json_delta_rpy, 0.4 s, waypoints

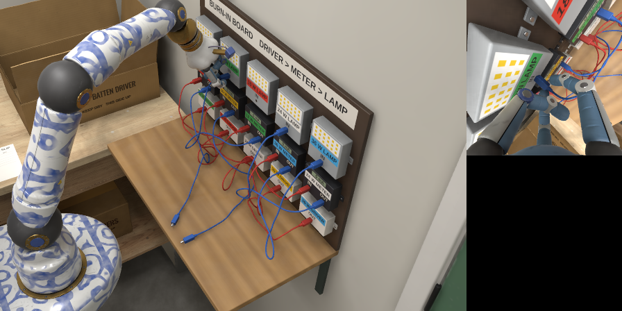R 615 148 266, 54 1 -84, -84 0 -54, 27, tips 0 28 101, 16 9 145, -15 9 144. Base. Camera 25 -831 1053, 40 61 -68, 85 -53 2

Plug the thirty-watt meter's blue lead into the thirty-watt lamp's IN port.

{"arm": {"position": {"x": -7.1, "y": -0.7, "z": 10.6}, "rotation": {"roll": 0.2, "pitch": -0.1, "yaw": -0.3}, "grip": 0.20, "thumb": {"thumb_x": 0.0, "thumb_y": 0.5, "thumb_z": 0.7}, "index": {"index_x": 0.5, "index_y": 0.1, "index_z": 1.1}, "middle": {"middle_x": -1.0, "middle_y": 0.9, "middle_z": 2.5}}}
